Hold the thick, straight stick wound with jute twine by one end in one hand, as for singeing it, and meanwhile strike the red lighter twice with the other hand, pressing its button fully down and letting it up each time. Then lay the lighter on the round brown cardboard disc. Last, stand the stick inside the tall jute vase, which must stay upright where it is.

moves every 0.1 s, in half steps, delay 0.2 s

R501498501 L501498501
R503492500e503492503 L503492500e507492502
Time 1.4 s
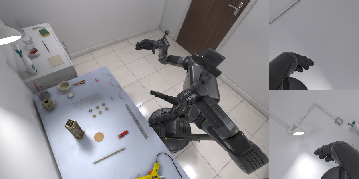C555 R534647433469484406407484533096t515488623i521606624m504606625r487607622l472604602e594728501 L530609308400491505505502600096t515512623i521394624m504394625r487393622l472396602e623634272

R506478500e510474508 L506478500e517474507
R507460499500500503500e518452511 L508460500500500503500e525452510
R506446500e519438510 L508446500e526438511
R504442502e517434507 L506442500e522434513
R501448501e514440504 L501448499e518436511
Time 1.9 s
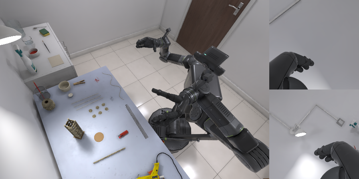C555 R535640433470483406407482533096t515488623i521606624m504606625r487607622l472604602e597720503 L531602308401490505505502600096t515512623i521394624m504394625r487393622l472396602e627626274

R499456501e515448502 L499456501e512442508
R496458501e515450502 L497458503e510442508
R496462501e515452502 L496460501e510444508
R497460503e514452501 L496458501e510444508
R497462503e514454501 L496460501e507446507
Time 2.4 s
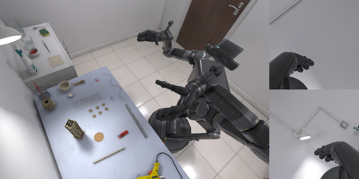C555 R535628433470483406407483533096t515488623i521606624m504606625r487607622l472604602e601705504 L531590308401490505505502600096t515512623i521394624m504394625r487393622l472396602e631611277

R496470501500500497500e517458501 L494468503500500497500e504448504
R496486501e518472502 Le503460503
R496496501e513488502 L496498501
Re504498502
hold
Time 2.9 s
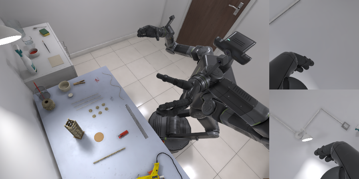C555 R534622433469484406407484533096t515488623i521606624m504606625r487607622l472604602e605697504 L530584308400491505505502600096t515512623i521394624m504394625r487393622l472396602e632600278

L499496501
hold
hold
Li499500500m500510500r500504501
Li497500500m500534493r500524499l501512505
Li495500500m501555471r501558481l504543504
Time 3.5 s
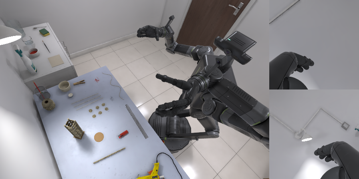C555 R534622433469484406407484533096t515488623i521606624m504606625r487607622l472604602e605697504 L530584308400492505505502600096t515512623i521394624m504394625r487393622l472396602e631600278

Li495500500m502549457r502559455l507563480
Lm502526462r503537450l506549456
Lm501507480r502511468l503522458
Lm500502493l500502477
Lm500501495l500499494
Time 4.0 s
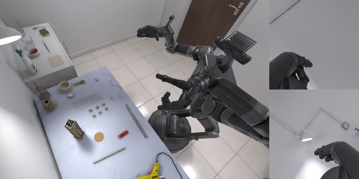C555 R534622433469484406407484533096t515488623i521606624m504606625r487607622l472604602e605697504 L530584308400492505505502600072t515512623i515395624m506456581r490460575l479462575e632600278

Lm500500496r500499496l500499496
Lr500499496
L497502500503502500500
L489512499510506499500
L477526499519510497500e489514488
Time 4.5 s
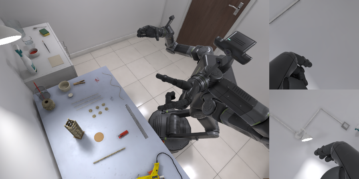C555 R534622433469484406407484533096t515488623i521606624m504606625r487607622l472604602e605697504 L530584308400492505505501600072t515512623i515395624m506456575r490460567l478461560e631600278

L465540500530516495500e484518482
L456554502541522492500e476526473
L450568504554526492500e471536464
L446582508566530489500e465548458
L443592514580532487500e461558457
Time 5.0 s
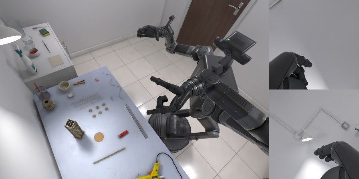C555 R534622433469484406407484533096t515488623i521606624m504606625r487607622l472604602e604697504 L522594309402493516517476596072t515512623i515395624m506456575r490460566l478461560e626606272

L444600521594532485500e459566454
L447606531604530482500e456578454
L453606537616526479500e456588457
L458602540626522476500e455600459
L464596543635520470500e459608464
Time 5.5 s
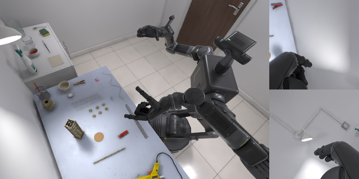C555 R534622433469484406407484533096t515488623i521606624m504606625r487607622l472604602e604697504 L508619314407484533530415543072t515512623i515395624m506456575r490460566l478461560e615623261

L469586541641516468500e463616471
L471582534648510461500e470624476
L473574524654506456500
L474568513655502455500
L473570497656498452500
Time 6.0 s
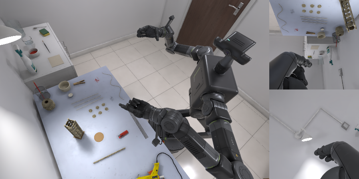C555 R534622433469484406407484533096t515488623i521606624m504606625r487607622l472604602e604697504 L499641323404477517504429429072t515512623i515395624m506456575r490460566l478461560e607652254

L474570483656494452500
L473576470648492453500
L474586459644488454500
L477600451641484457500e518622538
L483610445632480462500e525608542
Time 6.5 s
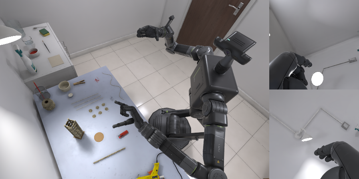C555 R534622433469484406407484533096t515488623i521606624m504606625r487607622l472604602e605697504 L492662318401511502505555416072t515512623i515395624m506456575r490460566l478461560e606685258

L491618449621478467500e529596544
L500622455611476468500e529582544
L506626459602474470500e529574544
L513620467588474475500e529560541
L518612475575474479500e528550540
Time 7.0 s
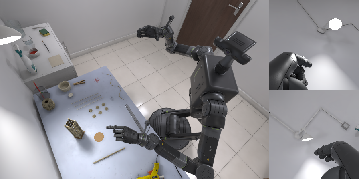C555 R534622433469484406407484533096t515488623i521606624m504606625r487607622l472604602e604697504 L489693306408537513538591514072t515512623i515395624m506456575r490460566l478461560e613710270

L521598481563476481500e524542535
R501500501 L522582488549480483500e520532528
L517566492536484486500e514524522
L513542496525488491500e509514516
L507520499
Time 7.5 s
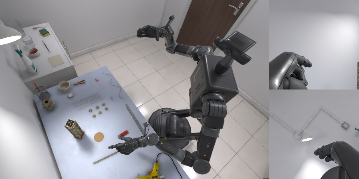C555 R534622433469484406407484533096t515488623i521606624m504606625r487607622l472604602e604697504 L494719300412543518543558569072t515512623i515395624m506456575r490460566l478461560e619720278

L503506500504498499500
hold
hold
hold
L501496501
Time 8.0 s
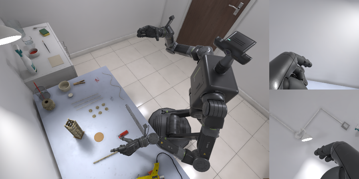C555 R534622433469484406407484533096t515488623i521606624m504606625r487607622l472604602e605697504 L496724300412544519542551575072t515512623i515395624m506456575r490460566l478461560e620721280

hold
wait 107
L500500500501498499500i500502501
L503508503505490493500t500494502i500512502
L505516506509480489500t500489501i500517499
L507522507512476486500t500489501i500514497
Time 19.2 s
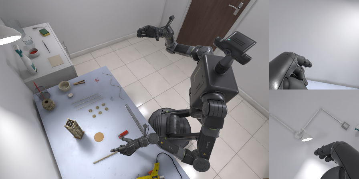C555 R534622433469484406407484533096t515488623i521606624m504606625r487607622l472604602e605697504 L496724300412545517540550577069t515511623i515398625m506456575r490460566l478461560e620721280

L505522506511474485500t500490500i500510490
L505522506511474485500t500491495i501510484e477524534
L507524507514474485500t500489489i501510487
L507522505514476485500t500488483i501510492
L507522505512476484500t501490486i501508498
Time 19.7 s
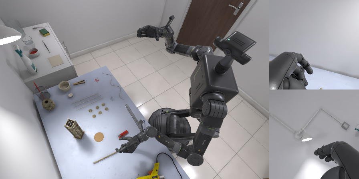C555 R534622433469484406407484533096t515488623i521606624m504606625r487607622l472604602e604697504 L498731301416555503527536589038t516492620i516422609m506456575r490460566l478461560e615728289

L507522505511476485500t501489492i501504500
L505522506511474485500t500497500i500502500
L505522506514474485500t500494499i501508498m500500498r500500498l500500498
L505522506514474485500t500498499i500502500m500500499r500500499l501500500
L507524505514474485500t501497499
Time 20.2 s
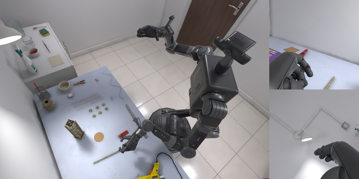C555 R534622433469484406407484533096t515488623i521606624m504606625r487607622l472604602e604697504 L499737302425566492511524597021t516480608i517431607m506456574r490460566l478461559e608733301

L505522503511474485500m500500501r500500501l500500501e467504538
L505522503511476485500t500498500
L504522504514476485500i500499500
L507522505514474485500
L505522503512474486500
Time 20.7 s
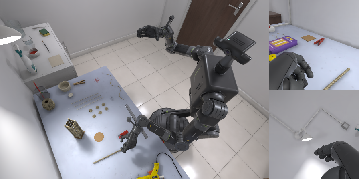C555 R534622433469484406407484533096t515488623i521606624m504606625r487607622l472604602e605697504 L501744303437576485491512599017t517476606i517431608m506456574r490460566l478461560e601735311

L505522503511474485500
L505522503512476484500
L505522503514476485500
L505522503514474485500
L505522503514474485500
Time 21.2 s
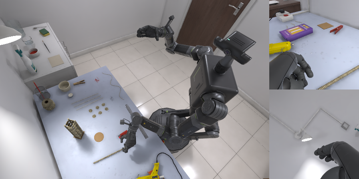C555 R534622433469484406407484533096t515488623i521606624m504606625r487607622l472604602e605697504 L503750303451585481471504595017t517475606i517430608m506456574r490460566l478461560e593734321

L505520503512476486500
L504514502508486490500
hold
hold
hold
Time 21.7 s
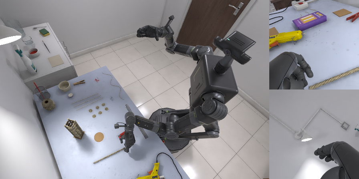C555 R533622433469484406407484533096t515488623i521606624m504606625r487607622l472604602e605697504 L504755304463591482456500590017t517475606i517430608m506456574r490460566l478461560e586732326

hold
hold
L501496499
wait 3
L508518490i500501500
L512536484t500497499i500504499m500500499r500500499l500500499
